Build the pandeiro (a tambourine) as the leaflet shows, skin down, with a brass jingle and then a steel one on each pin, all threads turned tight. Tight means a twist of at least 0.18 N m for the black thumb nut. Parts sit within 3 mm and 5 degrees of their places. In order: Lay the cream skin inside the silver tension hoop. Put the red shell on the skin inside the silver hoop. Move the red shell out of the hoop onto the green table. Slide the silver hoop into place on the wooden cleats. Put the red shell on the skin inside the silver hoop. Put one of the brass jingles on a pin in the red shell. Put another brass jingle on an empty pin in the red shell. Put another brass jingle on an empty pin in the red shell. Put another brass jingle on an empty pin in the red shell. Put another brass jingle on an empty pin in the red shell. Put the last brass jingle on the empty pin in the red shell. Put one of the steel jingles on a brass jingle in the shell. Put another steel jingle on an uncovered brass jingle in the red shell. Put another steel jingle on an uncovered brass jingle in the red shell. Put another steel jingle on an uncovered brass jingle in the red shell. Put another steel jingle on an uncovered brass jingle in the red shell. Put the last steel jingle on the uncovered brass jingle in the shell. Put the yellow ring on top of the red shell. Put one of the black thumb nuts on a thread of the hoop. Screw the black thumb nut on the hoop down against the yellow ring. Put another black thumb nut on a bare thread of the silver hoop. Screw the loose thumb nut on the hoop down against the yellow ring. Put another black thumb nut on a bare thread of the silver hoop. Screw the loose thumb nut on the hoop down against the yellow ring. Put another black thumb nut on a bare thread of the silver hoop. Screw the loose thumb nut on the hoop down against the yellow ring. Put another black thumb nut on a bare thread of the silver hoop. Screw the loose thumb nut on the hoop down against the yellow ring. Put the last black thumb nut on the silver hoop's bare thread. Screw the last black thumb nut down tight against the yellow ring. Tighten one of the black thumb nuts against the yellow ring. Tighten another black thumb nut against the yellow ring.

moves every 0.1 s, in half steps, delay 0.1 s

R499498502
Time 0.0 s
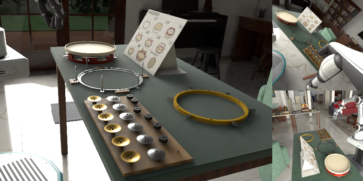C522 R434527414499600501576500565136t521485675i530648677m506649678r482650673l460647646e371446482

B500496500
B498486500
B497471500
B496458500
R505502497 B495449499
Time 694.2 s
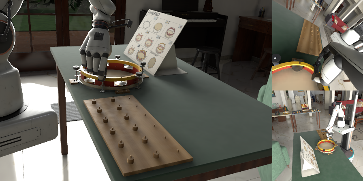C522 R475592498500600500517500401016t524540655i525591656m509563590r486560580l468560573e436463452

R499498496501394498500m500498511r500498510l501498505
R501498496501394498500m499500508l501498507
R503498497501392498500r500499507l501499506
R503496497501394498500m500501503r500500503l501498504
R501496496501394498500m500500502r500500502l500500502
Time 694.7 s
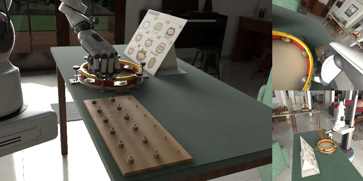C522 R475592498500600499593500463015t525541655i524592656m509562604r486557592l470556583e427451434

R501498496503398499500r500500501l500500502
R501498498503406499500
R501498498503416499500l501500501
R499498497503432499500
R498498493502462501500
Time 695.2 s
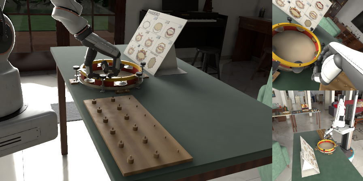C522 R476592499501600499587500549015t525541655i524592656m509562605r486557594l470556585e427445418

hold
hold
hold
Rt500504500i501497500
Rt500505500i501495500
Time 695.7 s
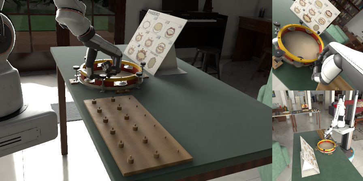C522 R476592498500600500582500558014t525541655i524592656m509562605r486557594l470556585e427445417

hold
Rt500498500i500495500
Ri500499500
Rt500501499i500498499m500500499l500500499
Rt500505498i500495498m500500496r500500496l500500496
Rt500504498i500497498m500500495l501500496
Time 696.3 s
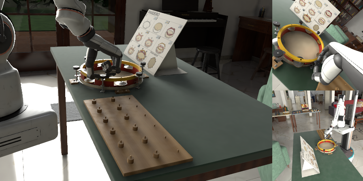C522 R476592498500600500582500558010t524543654i525587656m509562604r486557593l470556583e427445417

R500498500500510500500t500504499i500496499m500500495r500500496l501501496
R500498500500540500500m500500495r500500496l501501496
R498498499502568501500m500500496r500500496
R499500497500584500500t501506498i501496498m500500496r500501496l500501497
R499500497498594499500t501507498i501495498m500500496r500501496l500501497
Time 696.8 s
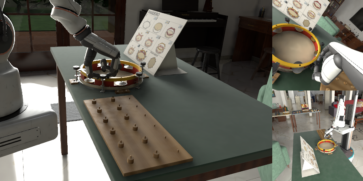C522 R476591498500600501599499517009t524543655i525586656m509562596r486557586l470557577e426447424

R496500499497600501500t502508497i501494497m500500496r500501496l500501497
R496500499497598501500t502509497m500500496r499501496l500501497
R496500499497600501500i501493497m500501497l500501497
R497500501499598502500m500501497r499502498l500501498
R497500501499598502500t501509497i502491497m500502498r500502498
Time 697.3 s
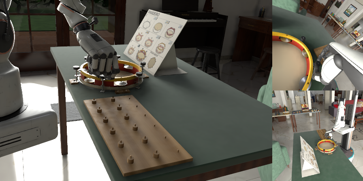C522 R475592498501600500571499430008t525545654i525586656m509563590r486559581l469559573e429456444

R497498501499600502500
R499500502499598502500
R501500503499600502500
R501500503501600503500
R502500501501600503500
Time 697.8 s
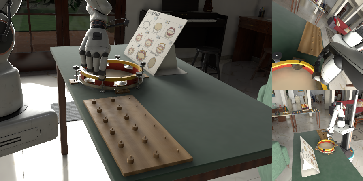C522 R474592499501600499484499401008t525545655i526586657m509564589r486560580l469559572e442468455

R502500501501600503500
R502500501501598503500
R502498501501570503500
R503498499503528503500
hold
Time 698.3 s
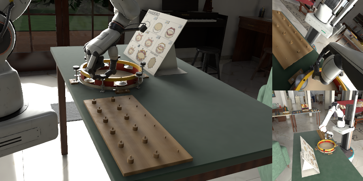C522 R474592499500600498425498434008t525545655i526586657m509564589r486560580l469559572e452470452

R501500498502500501500r499501499
Rt500505498i500494497
R501498498i500495498
R501498498500496500500t500502499i500498499
R501500498500492500500t500501500i501500500r501500500
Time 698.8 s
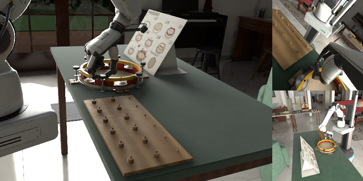C522 R474592499499600499426499433009t525545655i525587657m509564589r485561579l469559572e452470452

R501500498501482498500t500499500i501500500
R499498496501466498500t500498500i500501500
R499498496500440500500t500497500i500501500
R499498496500414500500t500496500i500503499
R497498495501398498500t500498500
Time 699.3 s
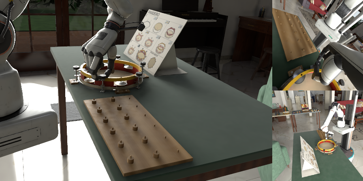C522 R474592499499600500463499407013t525542655i525589657m509564589r486560580l469559572e446469454

R497498495499394497500i500502500
R501498496499394497500i499502500m500499505r500498503l500499502
R501498496499394497500i499501500m500498510r499497509l501497508
R502496494499396497500m500497511r499499507l500499506
R501496496499394497500m500500509r500499504l500499503
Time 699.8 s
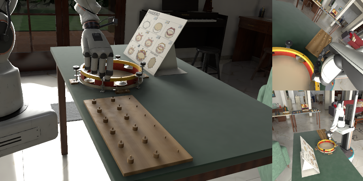C522 R475592498499600499560500420014t525541655i525592656m509561598r486558587l469557578e431459447

R501496496501394498500m500500506r500500503l501498504
R501498496501394498500m500501504l501498504
R503496497503396499500r500500503l501499505
R503496499503396499500r500500503
R501498496503402499500m500500501r500500503
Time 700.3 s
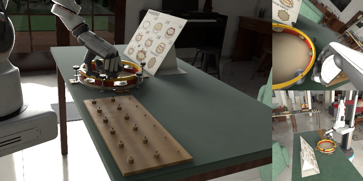C522 R476592498500600499600500508015t525541655i525592656m509562605r486558591l470555584e426448427

R499498497503414499500t499501500
R499498497503428499500r500499502
R499498496502456501500
hold
R501496498502498501500
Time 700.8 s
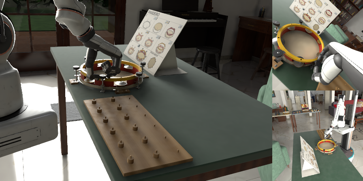C522 R476592498500600499582500558014t524542655i525592656m509562605r486557594l470555584e427445417

hold
hold
Rt500502500i500497500
Rt500504500i500495500
Rt500504500
Rt500499500i500495500
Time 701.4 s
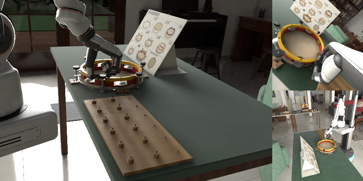C522 R476592498500600499581500558010t524544655i525589657m509562605r486557594l470555584e427445417

Rt500499499i500499499
Rt501503498i501497498m500500499r500501498l500500499
Rt501507497i501494497m500499495r500500496l501501496
Rt501505498i501496498r500500496
R500498500500506500500t500504499i500497499m500500495r500500496l501501496
R500498500503534499500m500500495r500500496l501501497
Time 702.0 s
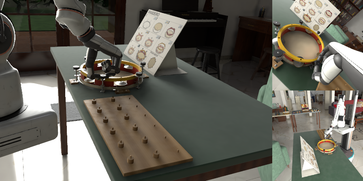C522 R476592498500600499583500556009t524544654i525587656m509561600r486557589l470556580e427445417

R501498498503564499500r500500496l501501497
R499498497500582500500t501505499i500496499m500500496r500501496l500501497
R498500499497592501500t502506498i501495498m500500496r500501496l500501497
R496500499497598501500t502507498m500500496r500501496l500501497
R496500499497600501500t502508497i501494497m500501496r499501496l500501497
